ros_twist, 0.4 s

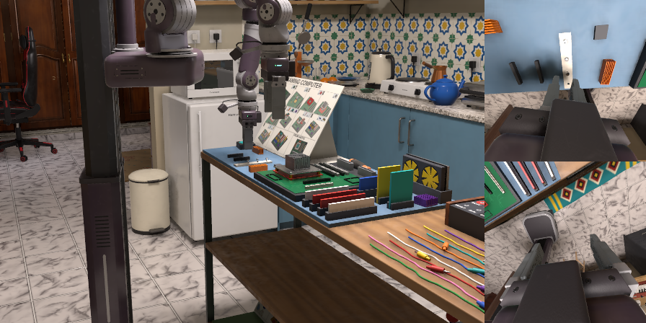R 291 -379 296, 0 0 -100, 0 -100 0, 94. L 314 245 81, 0 0 -100, 1 -100 0, 24. Base. Camera 39 -1748 512, 12 96 -24, 99 -13 -1

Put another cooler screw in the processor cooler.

right_twist: {linear: {x: 0.000, y: 0.000, z: 0.000}, angular: {x: 0.00, y: 0.00, z: 0.00}}
right_gripper: {position: 0.094}
left_twist: {linear: {x: 0.003, y: -0.015, z: -0.086}, angular: {x: 0.00, y: 0.00, z: 0.00}}
left_gripper: {position: 0.024}
cmd_vel: {linear: {x: 0.000, y: 0.000}, angular: {z: 0.000}}
